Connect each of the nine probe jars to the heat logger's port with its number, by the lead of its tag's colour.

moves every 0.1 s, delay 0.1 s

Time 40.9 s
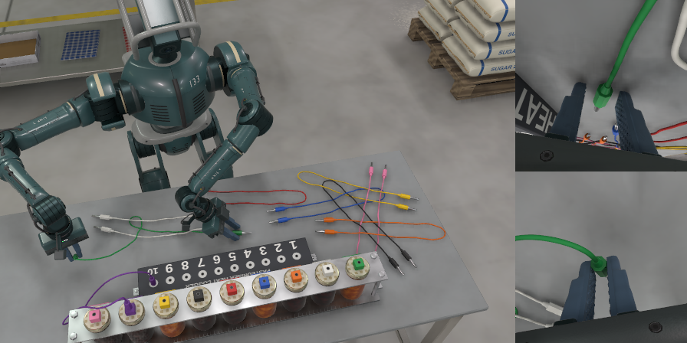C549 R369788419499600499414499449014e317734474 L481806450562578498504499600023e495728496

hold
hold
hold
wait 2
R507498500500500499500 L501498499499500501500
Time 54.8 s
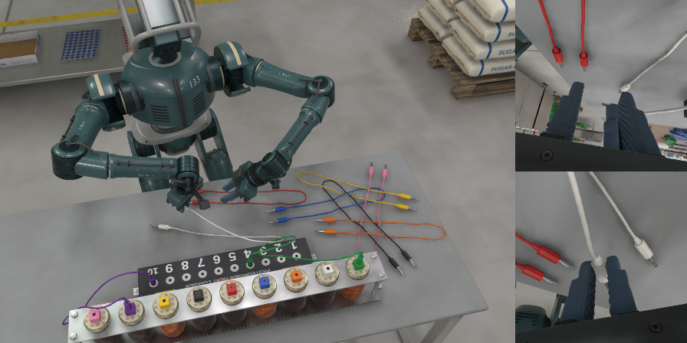C549 R441788468486598511436499423014e375718452 L468784471430571507489500401035e545733529

R511484543492523491500e506477508 L461503483
R508488533493518494500 L454503480
R505493521495511496500 L452503479
R503497510498505498500 L452504479
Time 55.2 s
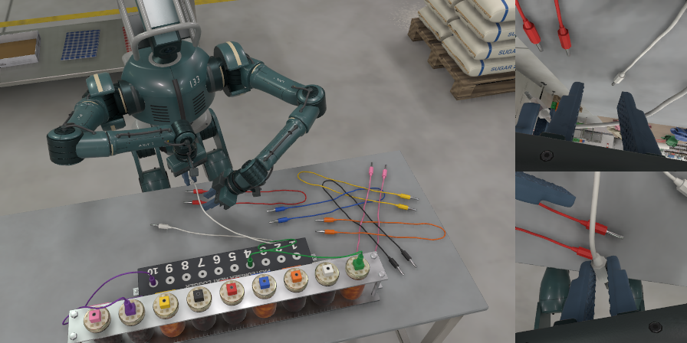C549 R445782485499600501416500446014e378709455 L450785463430571508489500401035e533734515

L454504480e465500472
L462507483
L473511488
L485512493
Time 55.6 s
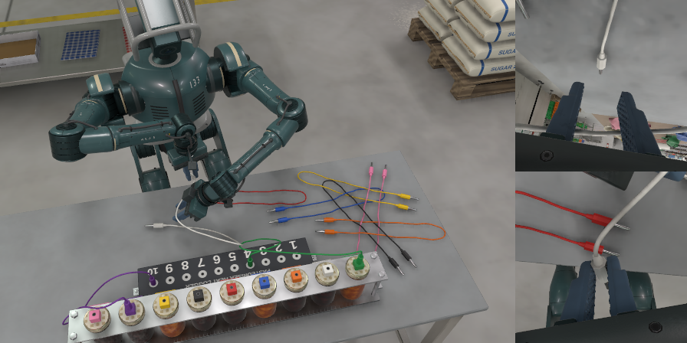C549 R445781486500600500414500449014e378709455 L432788455430571508489500401035e519736505

L494510497
L498506499
hold
hold
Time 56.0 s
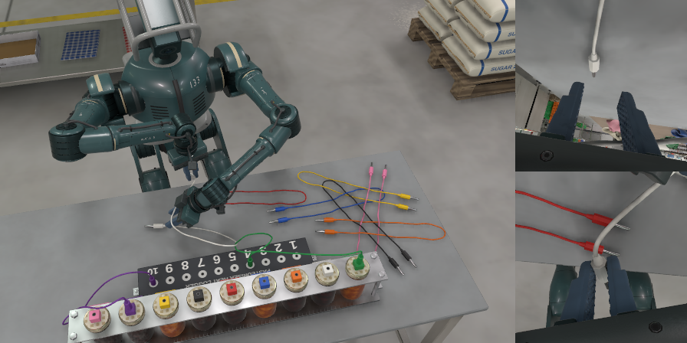C549 R445781486500600500414500448014e378709455 L429791454430571507490500401035e518738504

hold
L487509505501496500500
L473518510501493500500
L471523511500493500500
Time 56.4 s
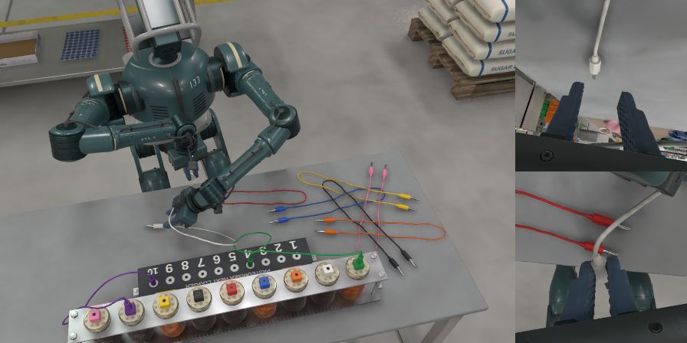C549 R445781486500600500414500448014e378709455 L423795456430571504495501400035e516738503

L478524508500495500500
L489520504500497501500
L497515501e496505498
L500512501e498503499
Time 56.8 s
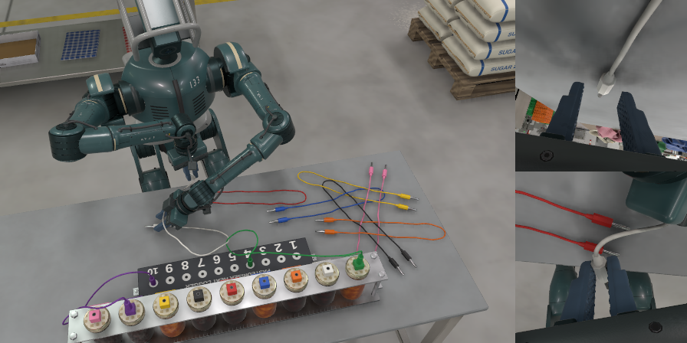C549 R445781486500600500414500449014e378709455 L417804458429570500500501400035e513741501

L499509500
hold
L500503500500500499500
hold
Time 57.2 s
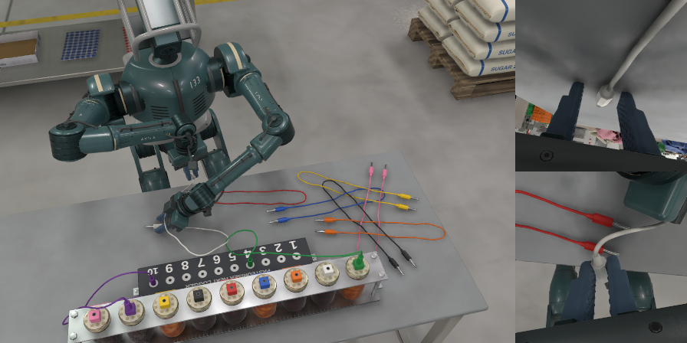C549 R445781487500600500414500448014e378709455 L417806458429570500500500400035e513742501

hold
L500503500500500499490
L500503500500500499490
L500503500500500500490
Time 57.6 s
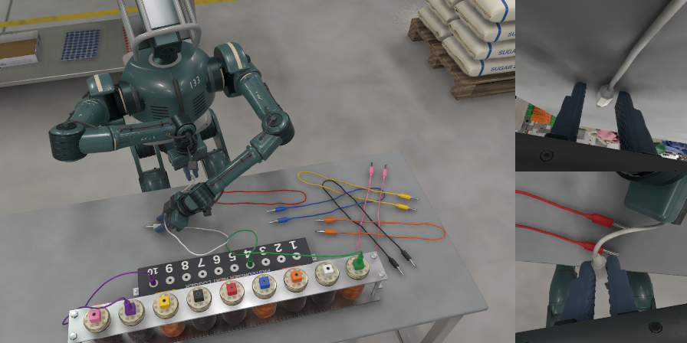C549 R445781487500600500414500448014e378709455 L417806458429571500500500400026e513742501

L500503499500500500474
hold
hold
hold
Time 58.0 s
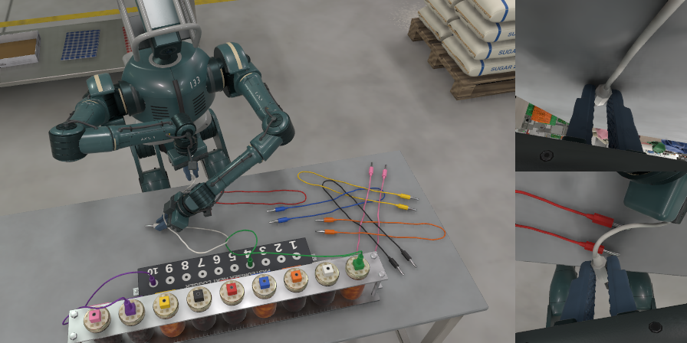C549 R445781487500600500414500448014e378709455 L417806458429570500500500400013e513742501

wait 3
R499495497499500499500
R497489495497500498500
R496482491496499498500
R495476487494498497500
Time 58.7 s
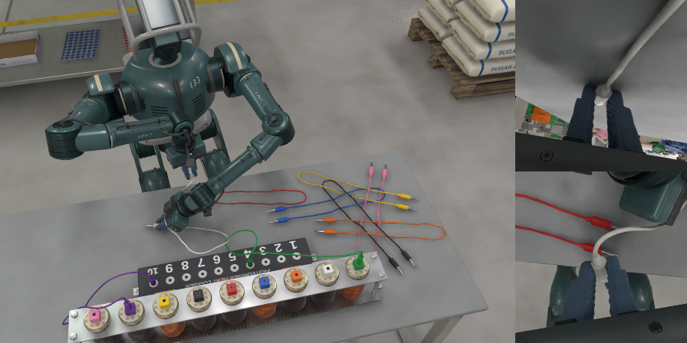C549 R444778485502600497414500448014e376708456 L417806458429570500500500400013e513742501

R494471485493497496500e479485506
R493469484492497495500e478485508
R493470483492497495500e476489508
R493471483492497495500e476492508
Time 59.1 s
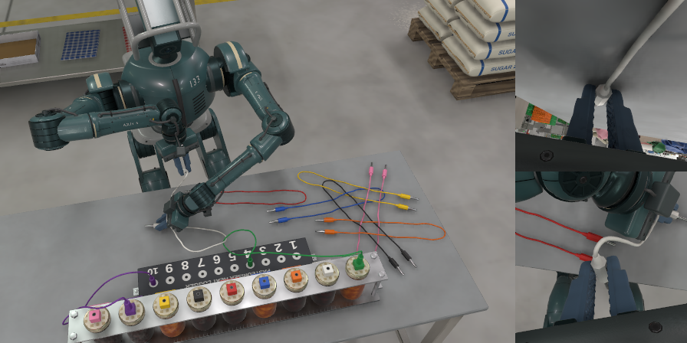C549 R441763477510598485417500444014e365702460 L417806458429570500500500400013e513742501

R492470481491497494500
R492470480490497493500
R492472480491497494500
R491473479490497493500
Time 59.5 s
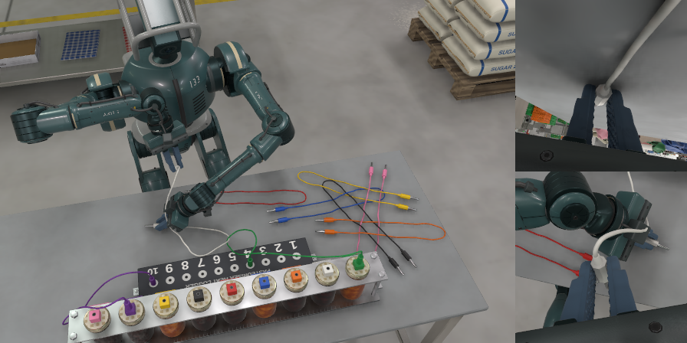C549 R438750469521594473420500440014e354700463 L417806458429570500500500400013e513742501

R491474478490496492500
R490474476489496492500 L499502500
R490476475489496491500 L500496500
R489479474488496490500 L501488501500501498500
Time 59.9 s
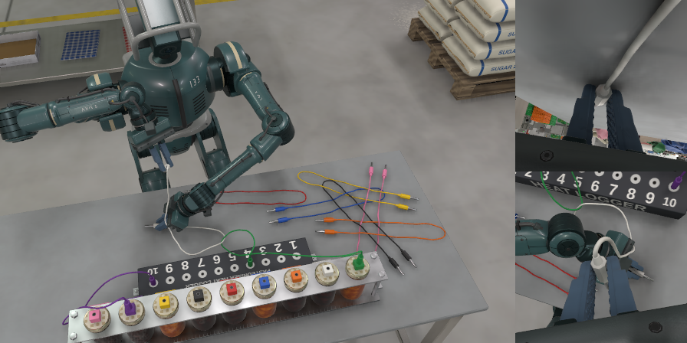C549 R434739459535585460424501435014e341704466 L417805458429570500500500400013e513741501

R488482474487496490500e469516510 L508477503500505495500
R488485473487496489500e469519511 L518471505500509492500
R489490474488495489500e469524511 L530470508499514487500
R489495474489495489500 L539471510497518482500
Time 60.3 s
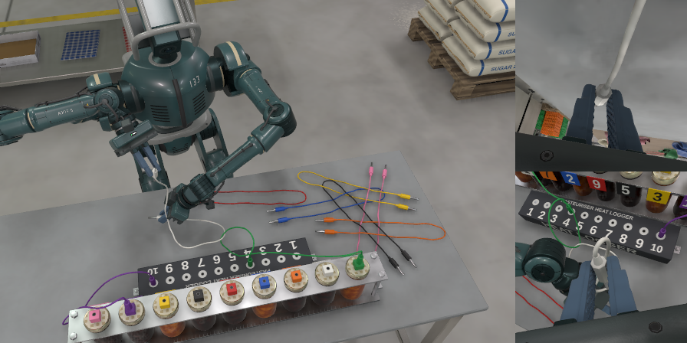C549 R429733448549571449428500431014e331710470 L423795460436577506490500400013e514734502

R489498475489496489500 L544472511496521480500
R490500478490496490500 L546473511494522480500
R492502483493497492500 L547472510492522480500
R494502489495498495500 L547472509491522480500e504465516
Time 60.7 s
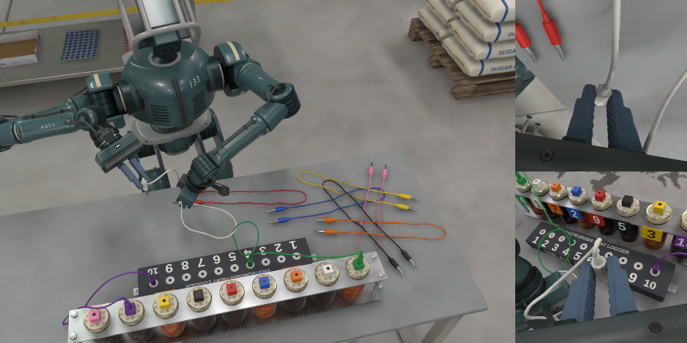C549 R425732438563554444433500426014e319722475 L442783464465593515460499408013e516719506

R497502495 L548471508489523481500e507465520
L547471507488522483500e512470524
R501500500 L545472507487521484500e515474527
L545471506485522485500e519476532
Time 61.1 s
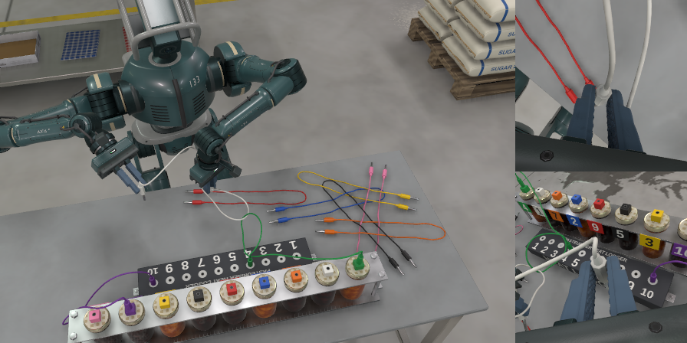C549 R424733436565550443434500425014e316726477 L463770468496600504432500427013e519704514

L544470505484522486500
L543470505483521488500
L542469504481521490500
L541469504481522491500
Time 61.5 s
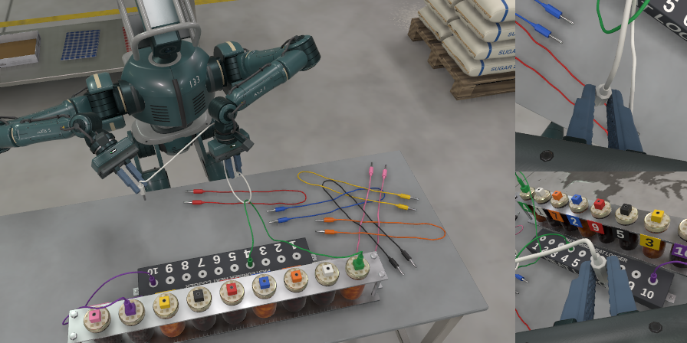C549 R424733436565550443434500425014e316726477 L485755470514595472410500457013e534696536

L540468504480522493500e535511555
L539468504480522495500e534519559
L537469505481521497500
L534471505481520498500
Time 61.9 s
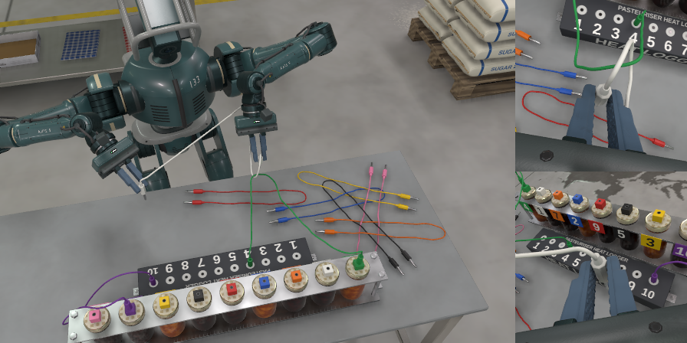C549 R424733436565550443435499424014e316725477 L503741472509581443401502487013e548703560

L526478504485516500500
L516486503490511502500
L507492501495507502500
L502497501
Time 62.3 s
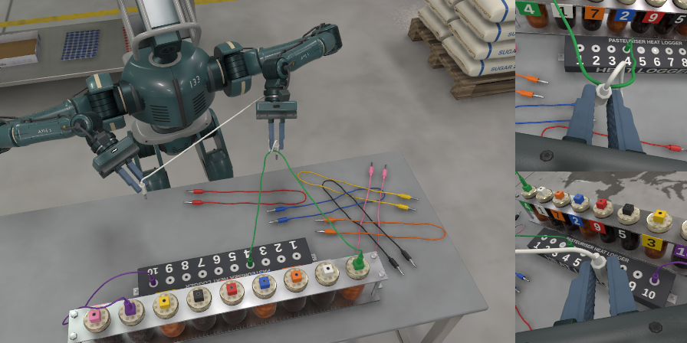C549 R425733436565550443435499424014e316725477 L510735473500571430400503502013e553713571

L500499501499503502500
hold
hold
hold
B501503500
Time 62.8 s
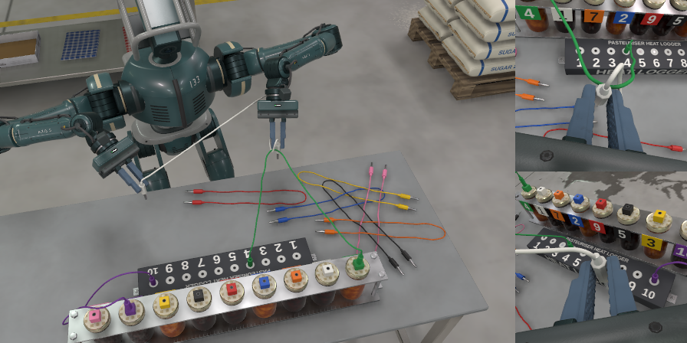C549 R425733436565550443435499424014e316725477 L511734473500571429400503503013e553713572

B502511501
B503519503
B504525504
B505528504
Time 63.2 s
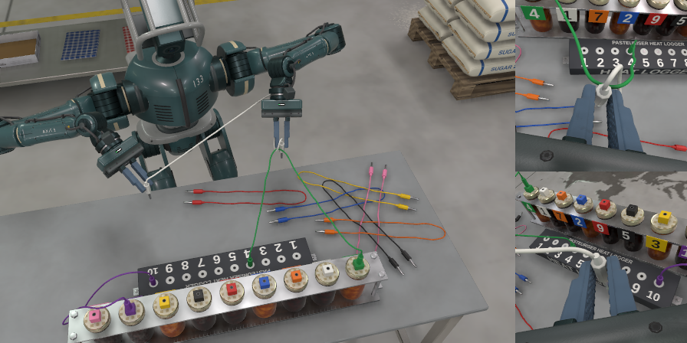C549 R431733437566550444435499424014e324725478 L517734475500571429400503502013e560713575

B505527504
B505522503
B503515502
B501507501
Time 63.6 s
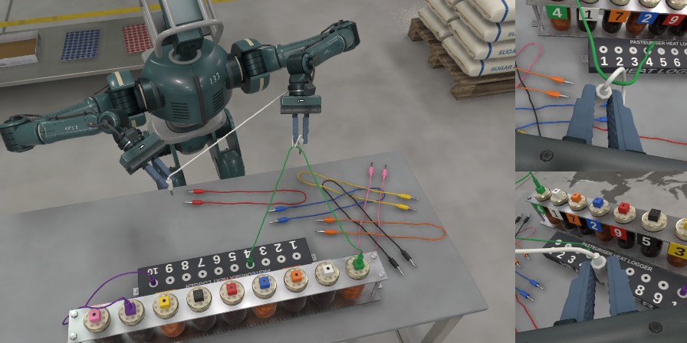C549 R443733440566550444436499423014e335725479 L529735478501571429400503502013e570713578

hold
hold
hold
hold
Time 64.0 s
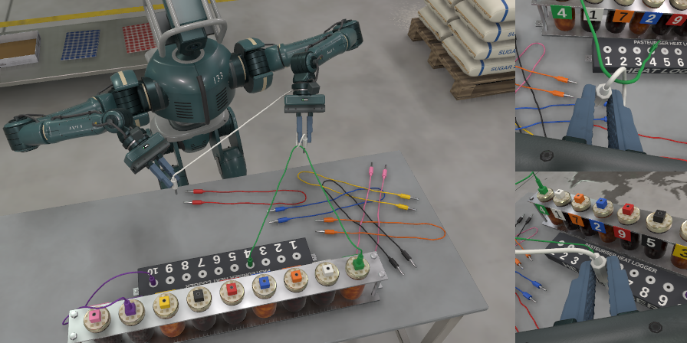C549 R444733440566550444436499423014e335725479 L530735479501571429400503501013e570713578

hold
hold
R508504500 L500501492500499502500
R517510500500502500500 L500503483500498503500
R529518498500504500500 L500506470500498503500
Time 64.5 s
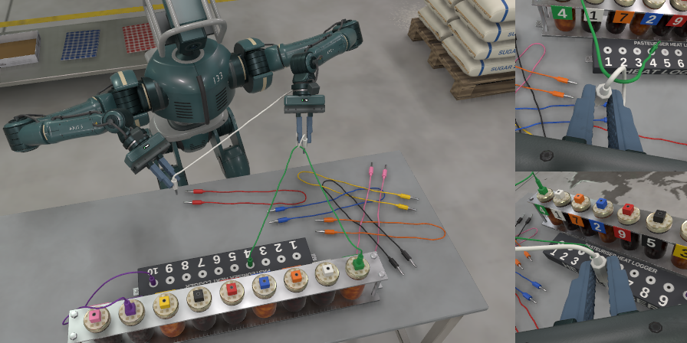C549 R446734440566550444435500424014e338724476 L530735476501571429400502500013e570712575

R539524498500505500500 L501508459500497501500
R545528498500506500500 L501510452500496500500e489487460
R548530498500506499500 L500510449500495500500
R548529498500506499500e559498472 L500509449500495500500
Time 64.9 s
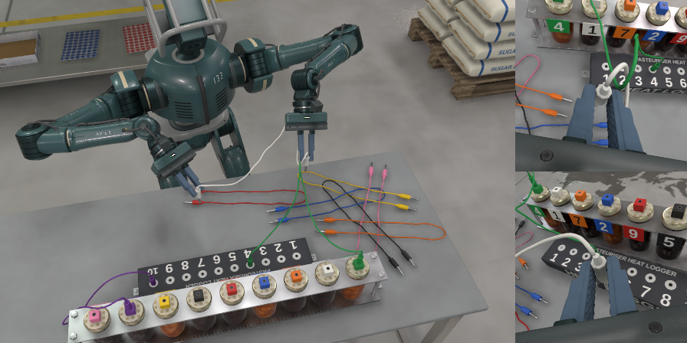C549 R462743439561550439430499429014e353721466 L530738461503571430400501496013e567709563

R548529499500506500500e561500477 L501510449500495501500
R549530499500506500500e563505482 L501510448499495501500
R549530498500506500500e562510487 L501510448499495500500
R548530498500506500500e562513493 L500510449500495500500
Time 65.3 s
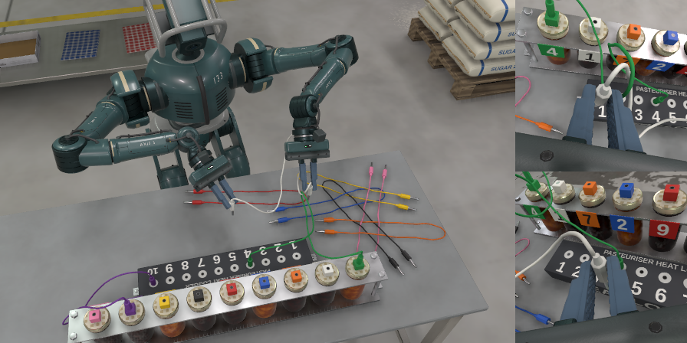C549 R483757439556550434423500436014e380721455 L531742438508571430401500489013e560707544

R548530498500506500500e560516498 L500509449500495500500
R547529497500506500500e557520503 L502510452499495500500
R544529496500505500500e551519507 L503511456499496500500
R536527493500504500500 L506513464500497500500
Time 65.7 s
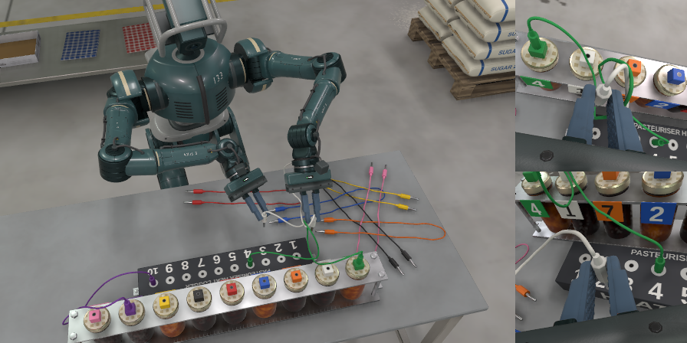C549 R505770438549550429418500443014e407728454 L532746416513571431402500482013e548710526

R527523490500503500500 L508514474500498500500
R517518490 L508512483
R507510492 L506508491
R501504495 L502503497
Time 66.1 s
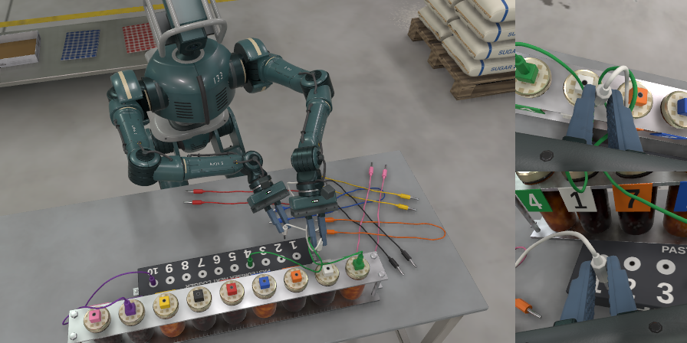C549 R518781434546550426415499447014e421736458 L536752404515571431402500479013e540717516

R500501498 L500501499
hold
hold
hold
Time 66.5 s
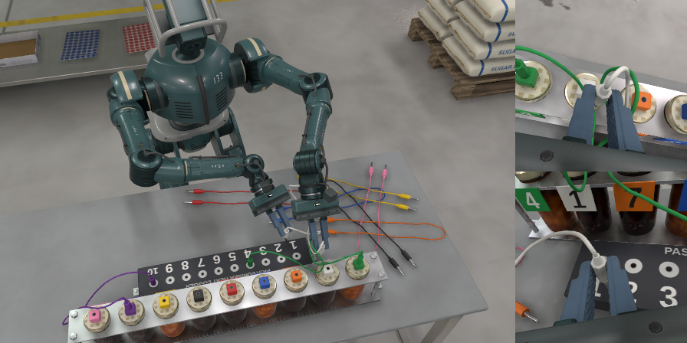C549 R518782434546550426415500447014e421737458 L536752403515571431402500479013e540718515

hold
R505500493 L504501492
R511501486 L509503485
R513503484e509502504 L509507485
R512504486e508501504 L507507489
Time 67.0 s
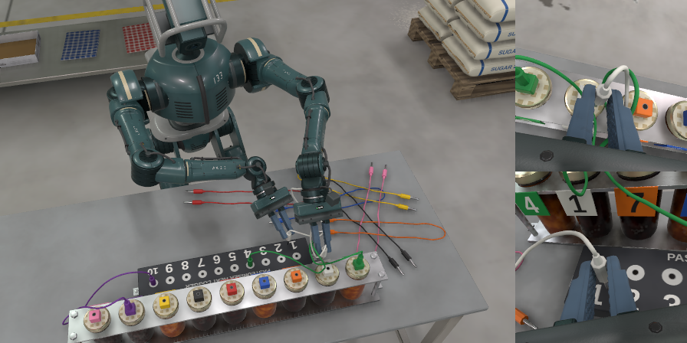C549 R521782431546550426415500447014e423737458 L538753400514571431402500479013e537720512

R510503488 L503506494
R507503491 L501505498
R504504495 L505504503
R502505498 L509502506
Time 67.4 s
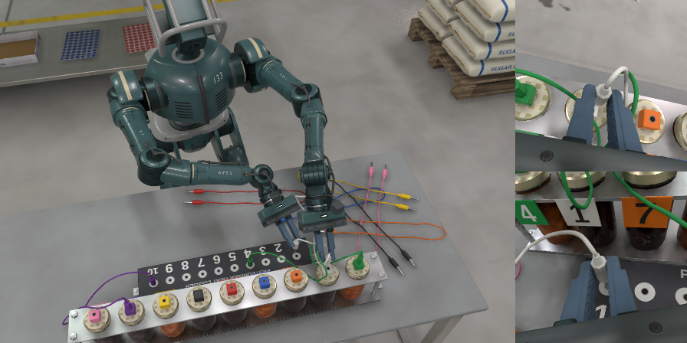C549 R525783425546550426415500447014e426738460 L540756397515571431402500479013e533723510

R501506499 L514499508
R501507498 L515499509
R500509499 L511499508
R500510500 L506498504
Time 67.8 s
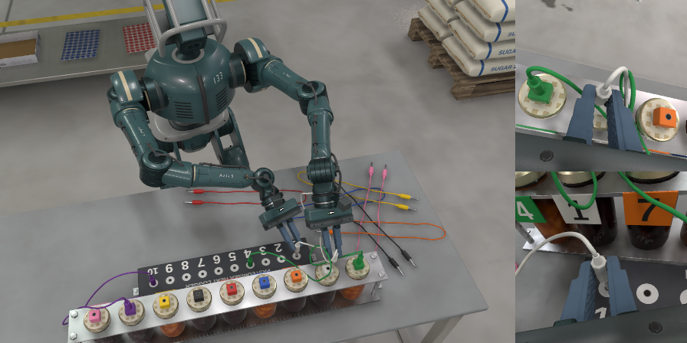C549 R526786424546550426415500447014e427741460 L546756400515571431402500479013e540723514

R500507500 L499495499
L492494495
L487496492
L486500491
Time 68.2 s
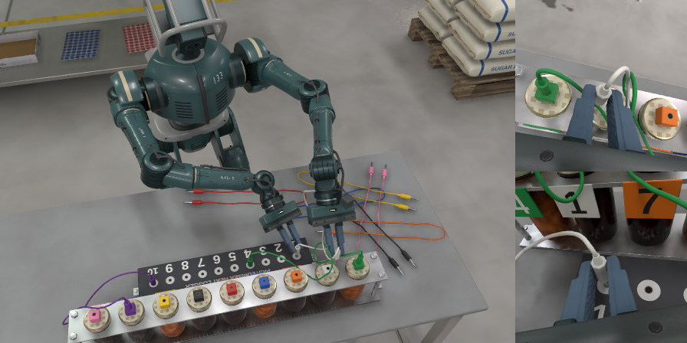C549 R526788424546550426415500447014e428742461 L545754400515571431402500479013e538722513

L491503494
L497505498
L500507500
L501507500e501499501
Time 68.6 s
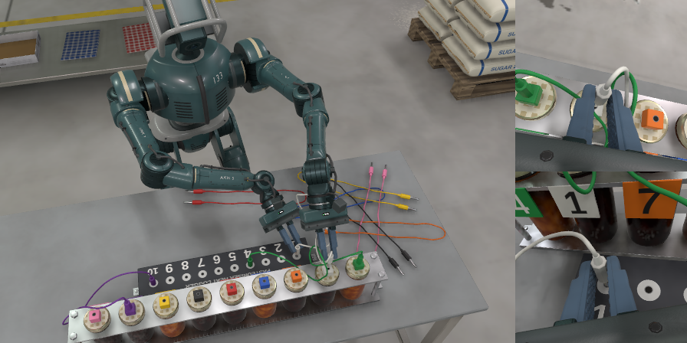C549 R526788424546550426415500447014e428742461 L541755398515571431402500479013e535724510

L500509500
L499509500
L500508500
hold
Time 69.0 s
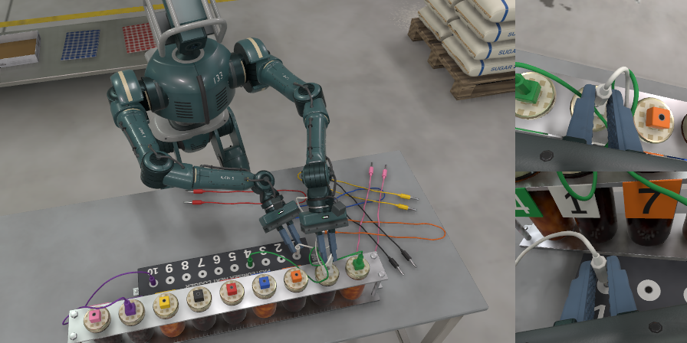C549 R526788424546550426415500447014e428742461 L541759398515571431402500479013e536724511

hold
R500508499502500501500 L500508500502500500500
R500515499503500501500 L500515500503500501500
R500518499503500501500 L500519500503500501500
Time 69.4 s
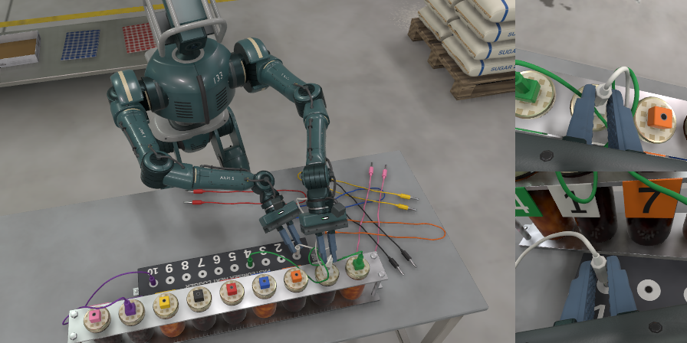C549 R526789424546550427415500447014e428743461 L541760398515571431402500479013e535724510

R500520500e504506502 L500520500
R501524500 L500524500
R501522500 L500522500
R500520499503500502500 L500520500504500501500
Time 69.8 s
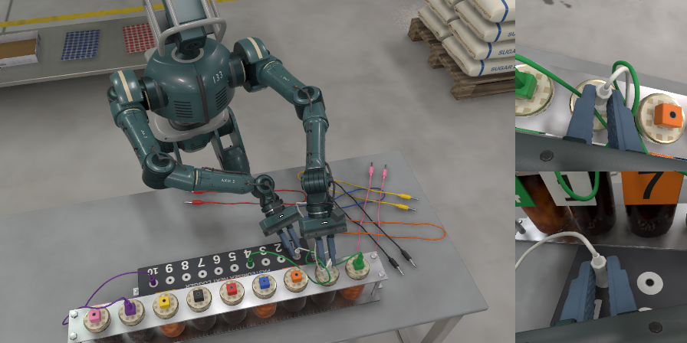C549 R526793424546550426415500447014e429745461 L541764398515570431402500479013e536727510

hold
hold
hold
R501513499503500502500 L500513499503500501500
R501505499502500501500 L500506499502500500500
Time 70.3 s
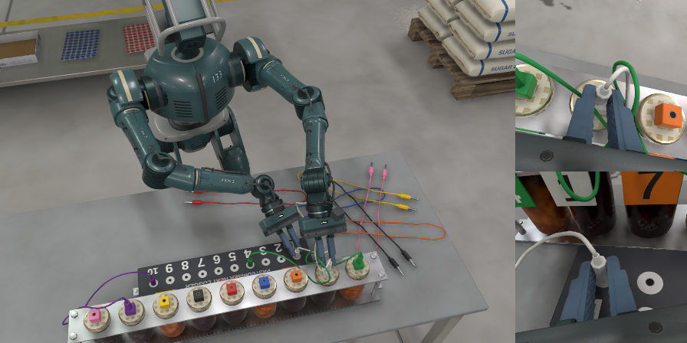C549 R526793424546549426415500447014e429745461 L541764398515570430402500479013e536727510

R501501499 L500501499
R501497499501500501500 L500497500501500500500
R501496499 L500496500
hold
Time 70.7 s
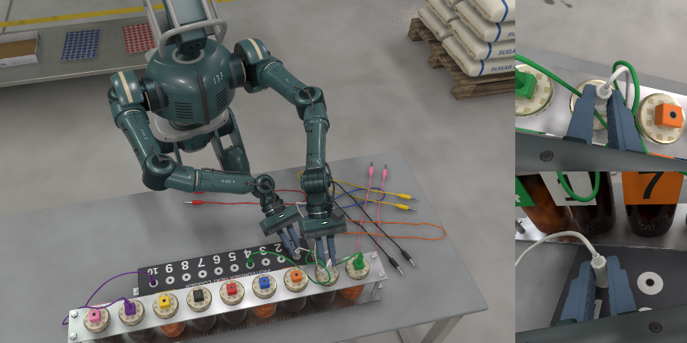C549 R526793424546550427415500447014e428745461 L541764397515571431402501479013e536726510

L500496500499500500500
hold
hold
R500497499500500499522 L500498500499500500522
R500499499 L500499500
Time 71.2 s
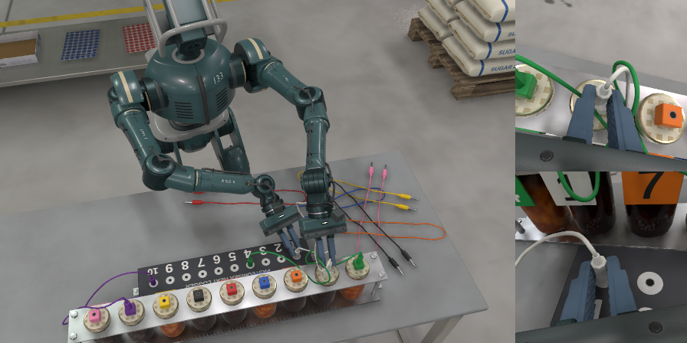C549 R526793424546550427415500447014e428745461 L541764397515571431402500479014e536726510

hold
R500500501
R498494505 L500499501498500500500
R494486510e493488496 L499493503496500500500
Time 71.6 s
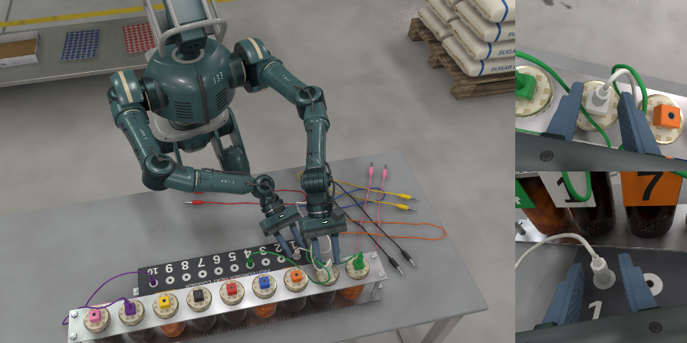C549 R526793424546550427415501447036e428745461 L541763397515571431402500479035e536726511

R488479516500499501500e488482494 L499488505494500499500e513488512
R481477521502498502500e482480492 L499486506492500498500
R470480520506494504500e468478488 L498484507490500498500
R459489516510490507500e453479486 L498486507489500497500
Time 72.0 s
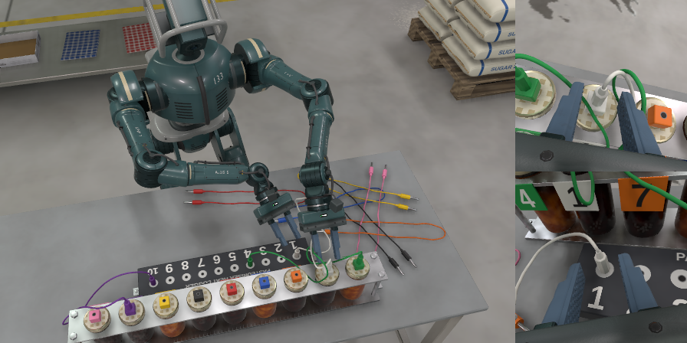C549 R519784432547553429417500444036e418735457 L541758400517562423402500479035e543721517

R448497510513485511500 L499483504487500497500
R439504509516481515500 L499483503486500497500
R436505508516481517500 L499481500483500497500
R435505508515480518500 L500482499482501496500
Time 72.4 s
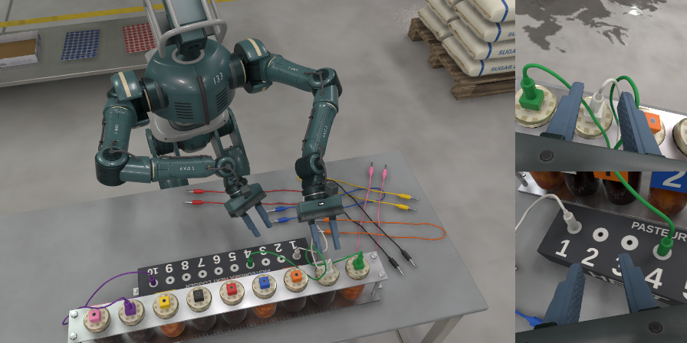C549 R495782437549574454432499426036e391728453 L540750402520544412402500478035e549718523

R434505507514480519500e447488508 L500482498481501496500
R432504507513480520500 L501481498480500496500
R432504507511480521500 L501482498480500496500
R433504506509480521500 L501483497480500495500e505528499
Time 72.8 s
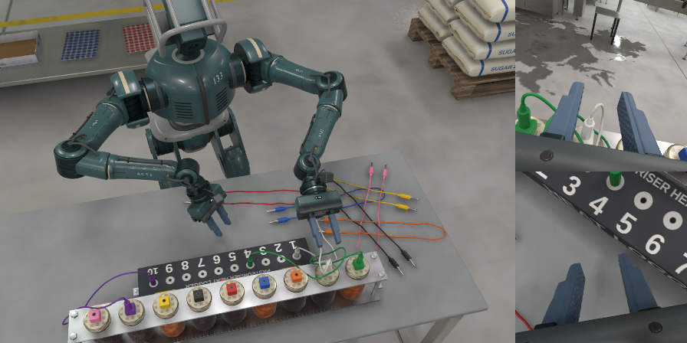C549 R469784439537591480454499411036e374725456 L540743401520519404402500479035e553725525

R434503504507481521500 L501484497480499495500
R437503503506482521500 L501485497480500496500
R452502503504486517500 L501487496481500496500
R469501501502491511500 L501488497483500496500
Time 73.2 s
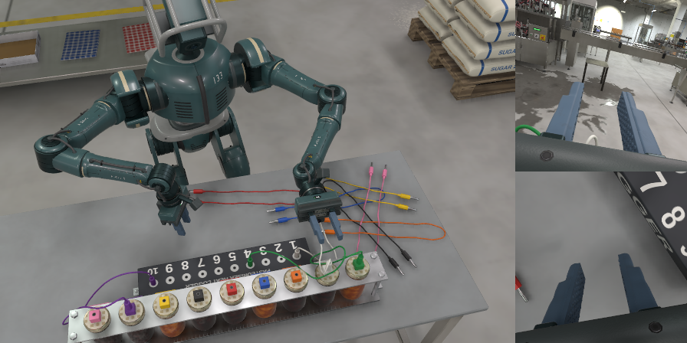C549 R441785441511599497482499402036e361724460 L541735400521489403402499479035e554738524

R485501500501496506500 L500490499487500496500
L500493499491500497500
L500497499495500499500
hold
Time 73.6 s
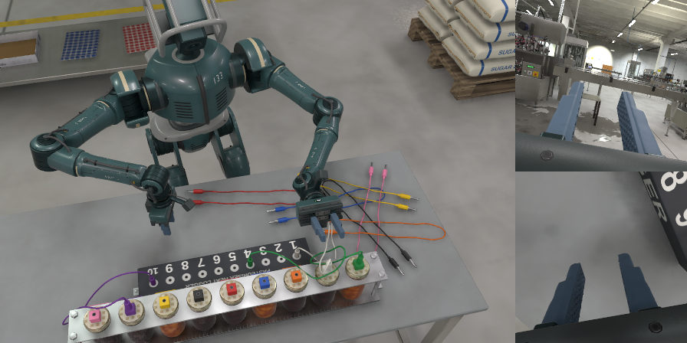C549 R432785442500600500490500400036e359724461 L541731399520468407402500479035e552747522

R499500500
hold
R500500500
hold
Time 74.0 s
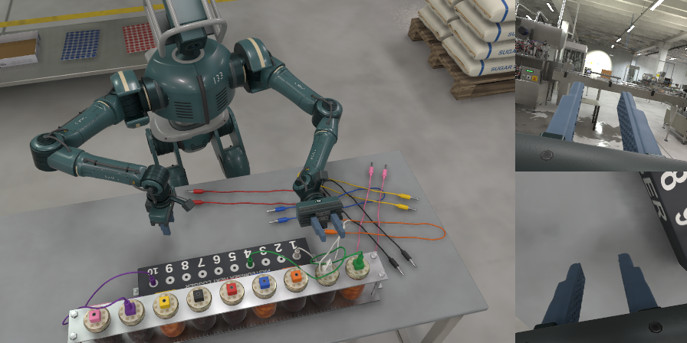C549 R432785442500600500490500401036e359724461 L541731399520467408402500479035e552747522

hold
hold
hold
B500502500
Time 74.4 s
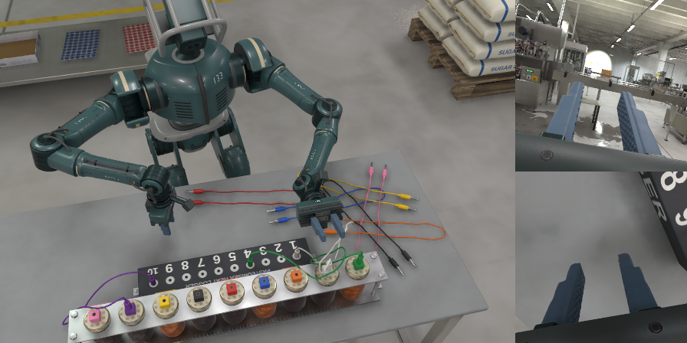C549 R432785442500600500490500401036e359724461 L541731399520467408402500479035e552747522

B501505500
B502508500
B502511500
B503514500
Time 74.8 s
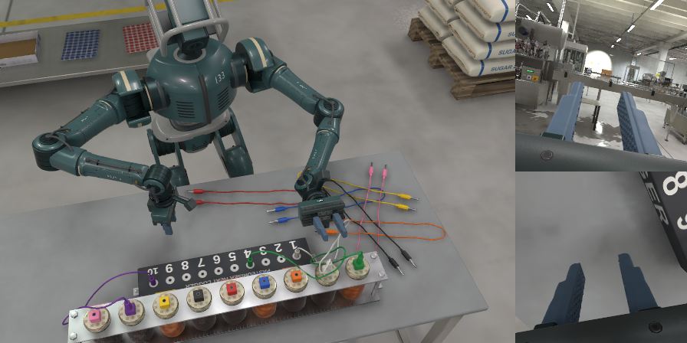C549 R434785442500600500490500401036e361724462 L543731399520467408402500479035e554747522

L500500501 B504517500
B504520500
B504522500
B505525501
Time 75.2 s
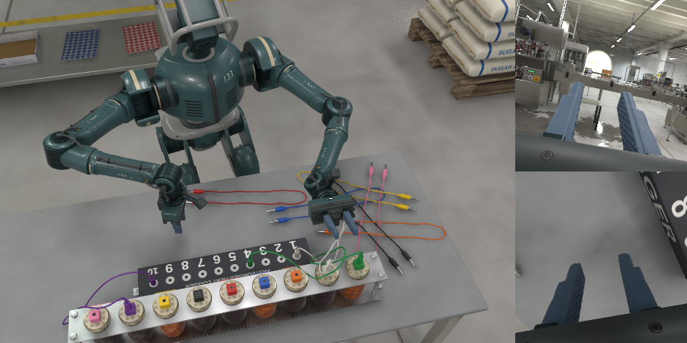C549 R443785444500600500490500401036e371724464 L551731401520467408402500479035e563747524

B506527501
B506530500
B506532500
B506533500
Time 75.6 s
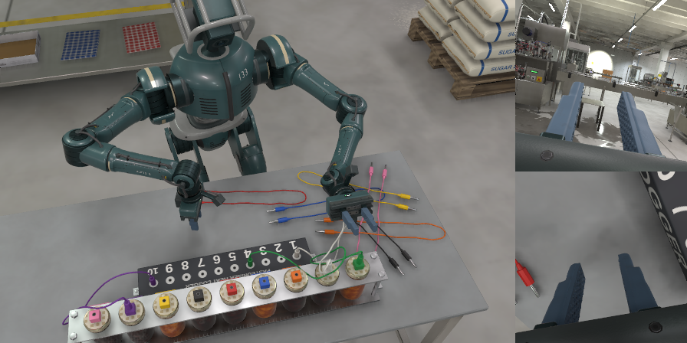C549 R455785447500600500490500401036e384724467 L564731404520467408402500479035e577747527

B507534500
B508535500
B508536501
B507538501
